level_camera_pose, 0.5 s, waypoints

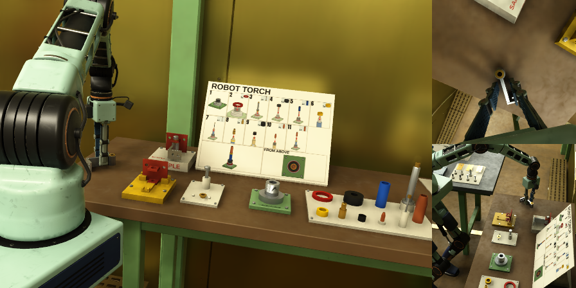R -320 441 1180, 0 100 0, 55 0 -84, 30. Camera 472, 3 30 95, 100 -9 0
R420610545500600500555500416030

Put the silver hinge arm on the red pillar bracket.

R420610545500600500555500416000
